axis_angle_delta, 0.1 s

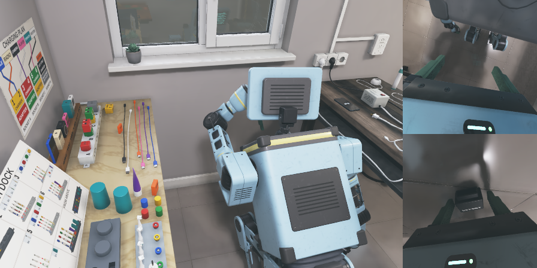R 23 -373 19, -17 39 -91, -92 -40 0, 76. L 392 -39 849, -41 -18 -90, -8 98 -16, 110. Base. Camera -610 596 1580, 79 -21 -58, -25 -97 2

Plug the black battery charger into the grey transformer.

right position: 0.0 0.0 0.0; gripper: 3.6
left position: 0.0 0.0 0.0
base: 0.0 0.0 0.0
